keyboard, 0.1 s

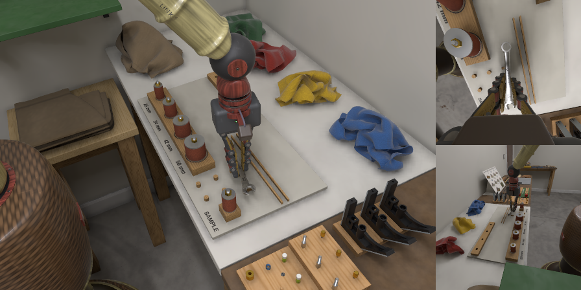R 0 641 603, 1 100 0, 97 -1 23, 13. Base. Camera 705, -5 69 72, 100 7 0

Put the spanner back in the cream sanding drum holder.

> d1 f8 s3 q2 x13
